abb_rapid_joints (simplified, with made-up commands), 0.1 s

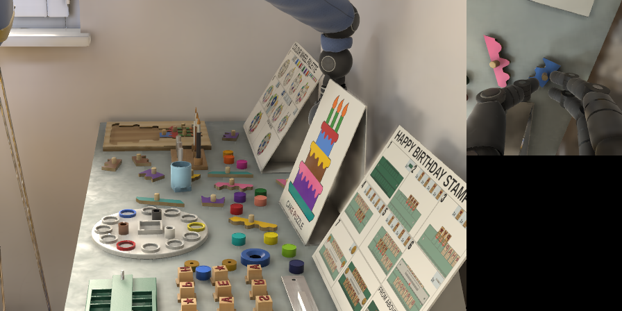R joints 81 27 -107 69 -67 -1 131, 890 -215 46, 0 -1 -100, 100 5 -1, 16, tips 0 -20 176, 15 18 178, -15 18 178. Torso joints 825. Camera 292 -1866 648, 21 93 -31, 98 -21 2
MoveAbsJ [80.7,26.7,-107.3,69.3,-67.4,-0.9,131.1], v10, fine, tool0;
g_MoveTo 15.5;
Set_thumb [0.0,-19.8,176.3];
Set_index [15.2,18.4,178.3];
Set_middle [-15.2,18.1,178.1];
Set_torso [825.1];

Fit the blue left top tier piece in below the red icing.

MoveAbsJ [79.9,26.4,-107.3,68.5,-66.7,-1.3,130.7], v80, fine, tool0;
g_MoveTo 15.6;
Set_thumb [0.0,-20.2,176.4];
Set_index [15.2,18.3,178.4];
Set_middle [-15.2,17.6,178.2];
